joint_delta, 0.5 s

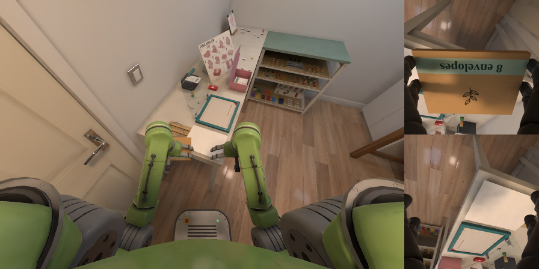R joints -15 -49 78 98 54 -146 -18, 388 -131 149, 26 0 -97, 0 100 0, 126, tips 19 -85 140, 18 85 140, -18 85 140, -18 -85 140. L joints -16 -49 78 97 54 -146 -18, 392 130 151, 26 0 -96, 0 100 0, 126, tips 18 79 143, 18 -80 142, -18 -80 142, -18 79 143. Torso joints 735. Base. Head 0 56. Camera 103 2 731, 57 0 -82, 0 -100 0

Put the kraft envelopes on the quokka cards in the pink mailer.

R500500500500500500500500t500500500i500499500m500499500r500501500 L500500500499500500500500t500489504i500518507m500517506r500481506 B434360609
